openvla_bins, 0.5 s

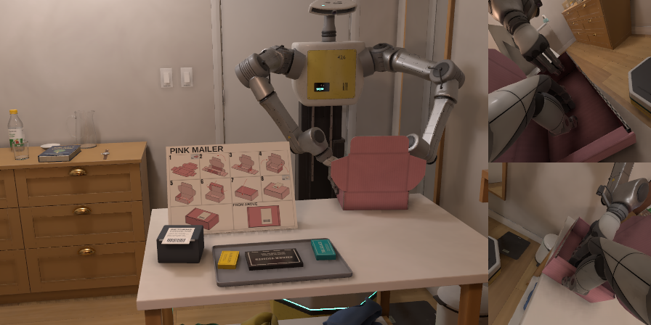R 363 108 1919, 2 97 25, 100 -1 -3, 4, tips 17 41 134, 25 61 134, 7 61 134, -11 46 61. L 511 136 1899, 2 97 26, 100 -1 -3, 16, tips 17 -37 132, 25 -69 134, 6 -69 134, -11 -44 70. Base. Camera 633, -2 -97 -25

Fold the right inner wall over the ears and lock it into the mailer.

128 139 131 128 128 128 0 129 126 130 128 129 129 128 129 129 128 129 128 128 128 128 128 128 128 62 128 128 128 128 128 128 128 128 128 128 128 128 128 128 128
